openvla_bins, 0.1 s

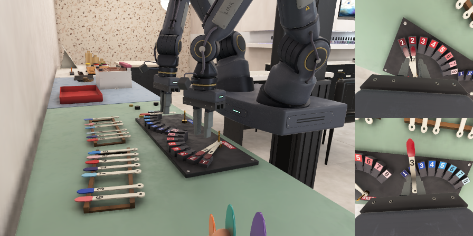R -45 -28 971, -7 97 23, -53 -24 82, 12. L 69 38 757, -1 96 27, -71 -20 67, 24. Base. Camera 330, 1 -96 -27

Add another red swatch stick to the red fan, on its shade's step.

141 132 116 127 124 128 0 114 131 118 128 139 131 55 128 128 128
